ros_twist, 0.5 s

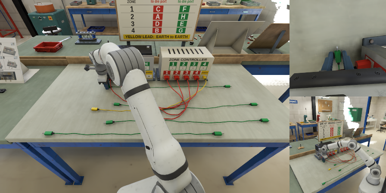R 728 154 16, 16 -5 -99, 94 -29 17, 24. Base. Camera 3 125 550, 70 -22 -68, -30 -95 0

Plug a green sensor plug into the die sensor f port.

twist: {linear: {x: 0.000, y: -0.001, z: 0.000}, angular: {x: -0.02, y: 0.01, z: 0.00}}
gripper: {position: 0.000}
cmd_vel: {linear: {x: 0.000, y: 0.000}, angular: {z: 0.000}}
